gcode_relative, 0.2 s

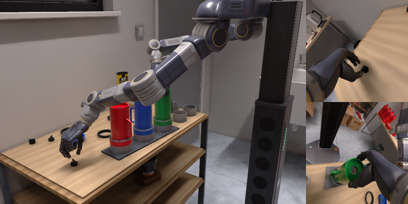R 417 17 229, 1 1 -100, -80 60 0, 79, tips 14 -2 125, 24 92 126, 6 92 125, -10 40 60, -21 39 54. L 520 521 68, 0 0 -100, -42 -91 0, 24, tips 15 -27 124, 24 -66 125, 6 -66 126, -10 -40 66, -21 -39 60. Base. Camera -345 1141 615, 56 -77 -31, -81 -59 -1

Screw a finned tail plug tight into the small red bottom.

T1 G91 G1 X0.0 Y-0.7 Z-0.5 A-0.2 B0.6 C-22.4 S63.9
T1 M100 (middle) -0.1 2.1 0.6
T1 M100 (ring) 0.1 0.9 -1.4
T1 M100 (little) -0.3 1.2 -1.9
T2 G91 G1 X-0.3 Y0.1 Z0.2
